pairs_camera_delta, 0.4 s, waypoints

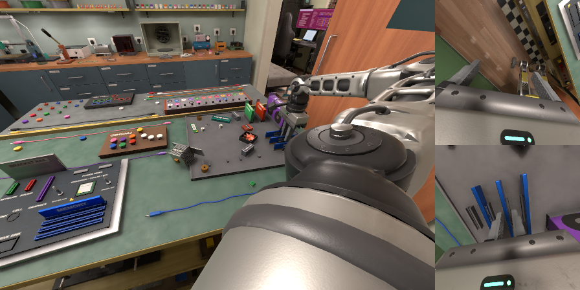R 281 -36 659, 0 77 64, -20 -63 75, 19. L -500 223 -79, 0 77 64, 57 -53 63, 110. Base. Head -55 40. Camera 437, 0 -77 -64

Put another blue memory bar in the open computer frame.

R: position x=+0 y=+0 z=+0 grip=-19 | base forward=+0 left=+0 turn_left=+0.0
